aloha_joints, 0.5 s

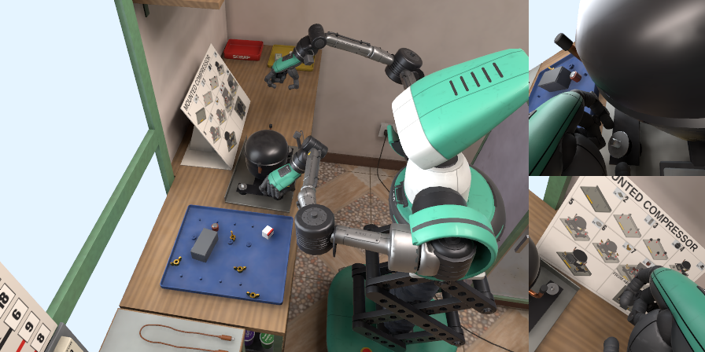R joints 113 90 -81 107 86 -76 17, 494 -433 1037, -1 1 -100, 100 0 -1, 25, tips 16 19 107, 17 74 108, 6 44 74, -10 40 66, -22 39 59. L joints 93 -5 -95 87 48 -102 113, 469 -126 832, 1 3 -100, -92 -40 -2, 26, tips 16 -18 107, 17 -75 107, 6 -43 72, -10 -41 62, -21 -39 57. Torso joints 191. Base. Camera 393 747 1848, 9 -68 -73, -99 -14 0
[1.620, -0.081, -1.667, 1.519, 0.838, -1.785, 1.978, 0.27, 0.016, -0.018, 0.107, 0.017, -0.075, 0.107, 0.006, -0.043, 0.072, -0.010, -0.041, 0.062, -0.021, -0.039, 0.057, 1.979, 1.576, -1.408, 1.863, 1.501, -1.322, 0.302, 0.26, 0.016, 0.019, 0.107, 0.017, 0.074, 0.108, 0.006, 0.044, 0.074, -0.010, 0.040, 0.066, -0.022, 0.039, 0.059, 0.191, 0.000, 0.000, 0.000]

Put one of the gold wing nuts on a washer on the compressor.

[1.639, -0.078, -1.642, 1.530, 0.852, -1.808, 1.966, 0.28, 0.016, -0.017, 0.107, 0.017, -0.075, 0.107, 0.006, -0.043, 0.073, -0.010, -0.040, 0.065, -0.020, -0.039, 0.059, 1.979, 1.576, -1.408, 1.864, 1.501, -1.322, 0.302, 0.26, 0.016, 0.019, 0.107, 0.017, 0.074, 0.108, 0.006, 0.044, 0.075, -0.010, 0.040, 0.066, -0.021, 0.039, 0.059, 0.191, 0.000, 0.000, 0.000]
